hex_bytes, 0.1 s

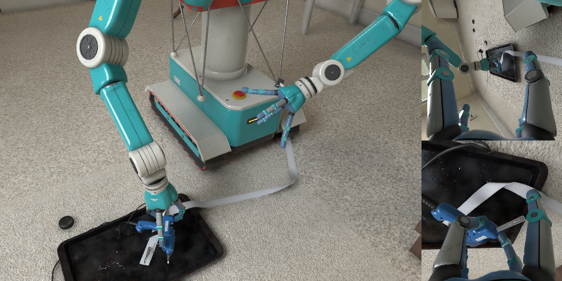R -93 736 556, 18 98 -3, 98 -18 -10, 25, tips 0 -18 122, 78 0 121, 0 20 122, -79 0 120. L 151 520 726, -81 52 -29, 16 66 73, 126, tips 0 73 124, 92 0 112, 0 -73 123, -92 0 112. Camera 803, 2 64 77, 100 -3 0

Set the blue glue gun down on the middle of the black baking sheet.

8207D68768197CA7C6EBE800800800800800800800800800800800800800800800800800800000800800800800800800800800800800800800
